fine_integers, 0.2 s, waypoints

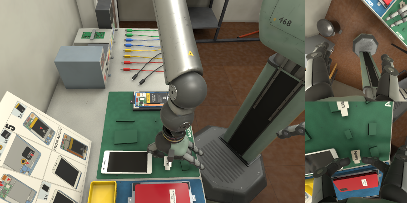R 535 -16 32, -2 -1 -100, -75 66 1, 25, tips 0 -23 129, 23 101 131, 0 20 131, -23 102 129. L 367 225 254, 0 0 -100, 0 -100 0, 126, tips 0 76 145, 23 -74 147, 0 -74 147, -23 -74 147. Base. Camera 744 168 625, -38 -52 -76, -82 56 3
53489,-1642,3158,12793,-28505,-21,2518,0,-2267,12925,2303,10100,13067,0,2022,13073,-2303,10233,12926,36670,22465,25429,31407,17,-23,12610,0,7573,14486,2303,-7402,14656,0,-7403,14656,-2303,-7403,14656,0,0,0

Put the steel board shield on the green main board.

53821,-1139,2219,13617,-28219,-84,2503,0,-2266,12942,2303,10325,12846,0,2011,13105,-2303,10298,12845,36690,22347,25437,31421,20,-46,12610,0,7573,14486,2303,-7402,14656,0,-7402,14656,-2303,-7403,14656,1,14,4
